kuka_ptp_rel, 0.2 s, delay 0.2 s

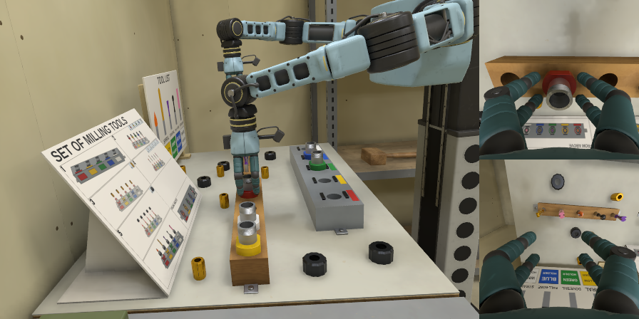R joints 98 30 -93 74 97 -93 -47, 562 -161 236, 0 0 -100, 0 100 0, 60, tips 19 -39 131, 19 38 132, -19 38 132, -19 -38 132. L joints 82 41 -97 71 88 -76 -64, 566 270 79, 0 0 -100, 8 100 0, 49, tips 18 32 131, 19 -33 131, -19 -33 131, -19 33 131. Torso joints 718. Base. Camera 601 1036 376, -2 -96 -29, -99 5 -9

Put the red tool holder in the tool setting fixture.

R: GRIP(60.6)
L: PTP_REL {A1 -0.04, A2 -0.04, A3 0.02, A4 -0.11, A5 -0.01, A6 0.01, A7 -0.06}
L: GRIP(34.5)
L: SET_thumb({thumb_x 0.0, thumb_y -1.6, thumb_z 0.0})
L: SET_index({index_x 0.0, index_y 2.8, index_z 0.0})
L: SET_middle({middle_x 0.0, middle_y 2.8, middle_z 0.0})
L: SET_ring({ring_x 0.0, ring_y -2.8, ring_z 0.0})
